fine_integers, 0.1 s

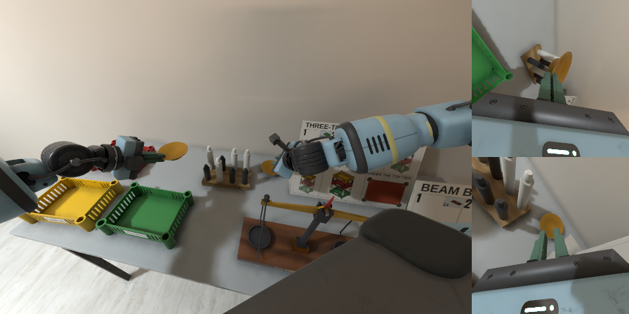R 518 -344 152, 71 -16 -69, 39 -73 56, 15. L 627 44 214, 40 -73 -56, 27 -49 83, 2. Base. Camera 177 -33 552, 69 -29 -66, -39 -92 0
51769,-34396,15238,24217,8391,9340,1469,62670,4378,21436,21058,5468,2857,249,0,0,0

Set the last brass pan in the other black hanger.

52120,-35500,10512,21702,10917,8758,1469,62661,4393,21446,21033,5464,2873,0,3,0,4
